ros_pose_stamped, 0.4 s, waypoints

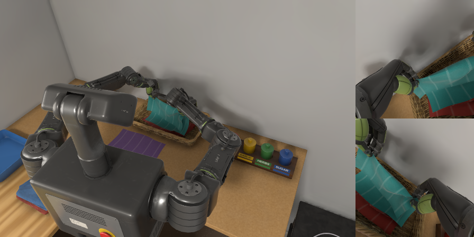R 636 15 110, 8 3 -100, 99 -7 8, 0, tips 16 43 122, 21 57 125, 5 58 124, -13 54 121, -28 56 110. L 702 198 117, 6 -6 -100, -98 20 -7, 0, tips 16 -46 122, 21 -58 125, 3 -53 124, -13 -51 122, -27 -53 109. Base. Camera -302 -354 971, 69 29 -66, 35 -93 -5
right_pose: {position: {x: 0.6356, y: 0.0150, z: 0.1098}, orientation: {x: 0.729, y: 0.683, z: 0.042, w: 0.016}}
right_gripper: {position: 0.0000}
right_thumb: {thumb_x: 0.0161, thumb_y: 0.0429, thumb_z: 0.1222}
right_index: {index_x: 0.0207, index_y: 0.0571, index_z: 0.1246}
right_middle: {middle_x: 0.0047, middle_y: 0.0581, middle_z: 0.1244}
right_ring: {ring_x: -0.0126, ring_y: 0.0544, ring_z: 0.1213}
right_little: {little_x: -0.0276, little_y: 0.0559, little_z: 0.1095}
left_pose: {position: {x: 0.7016, y: 0.1980, z: 0.1170}, orientation: {x: -0.630, y: 0.775, z: -0.043, w: 0.004}}
left_gripper: {position: 0.0000}
left_thumb: {thumb_x: 0.0163, thumb_y: -0.0456, thumb_z: 0.1216}
left_index: {index_x: 0.0206, index_y: -0.0581, index_z: 0.1254}
left_middle: {middle_x: 0.0034, middle_y: -0.0535, middle_z: 0.1242}
left_ring: {ring_x: -0.0128, ring_y: -0.0506, ring_z: 0.1219}
left_little: {little_x: -0.0273, little_y: -0.0530, little_z: 0.1088}
base: {forward: 0.0000, left: 0.0000, turn_left: 0.000}

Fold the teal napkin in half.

right_pose: {position: {x: 0.6254, y: 0.0096, z: 0.1092}, orientation: {x: 0.729, y: 0.683, z: 0.041, w: 0.014}}
right_thumb: {thumb_x: 0.0178, thumb_y: 0.0586, thumb_z: 0.1152}
right_index: {index_x: 0.0202, index_y: 0.0470, index_z: 0.1205}
right_middle: {middle_x: 0.0048, middle_y: 0.0531, middle_z: 0.1224}
right_ring: {ring_x: -0.0126, ring_y: 0.0550, ring_z: 0.1211}
right_little: {little_x: -0.0275, little_y: 0.0559, little_z: 0.1095}
left_pose: {position: {x: 0.6818, y: 0.1962, z: 0.1165}, orientation: {x: -0.630, y: 0.775, z: -0.041, w: 0.003}}
left_thumb: {thumb_x: 0.0176, thumb_y: -0.0582, thumb_z: 0.1161}
left_index: {index_x: 0.0203, index_y: -0.0455, index_z: 0.1206}
left_middle: {middle_x: 0.0041, middle_y: -0.0496, middle_z: 0.1222}
left_ring: {ring_x: -0.0128, ring_y: -0.0510, ring_z: 0.1219}
left_little: {little_x: -0.0272, little_y: -0.0530, little_z: 0.1088}
